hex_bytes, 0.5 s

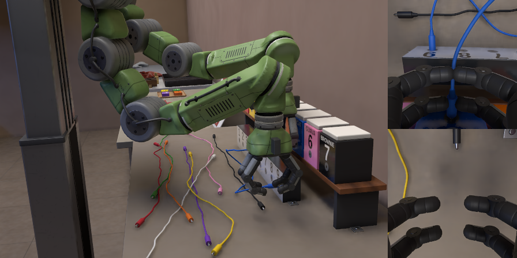R 148 367 860, 0 100 0, 99 0 15, 23, tips 18 -19 131, 18 20 130, -18 20 131, -18 -20 130. L 210 324 1051, 0 100 0, -12 0 99, 0, tips 19 7 131, 18 -6 132, -18 -11 130, -18 11 130. Base. Camera 447, -1 24 97, 100 5 0

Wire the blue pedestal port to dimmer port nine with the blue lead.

8007FC7FE800800800D088008008008008008008008008008008008007668017FE800800800FFF800800800800800800800800800800800800800800800
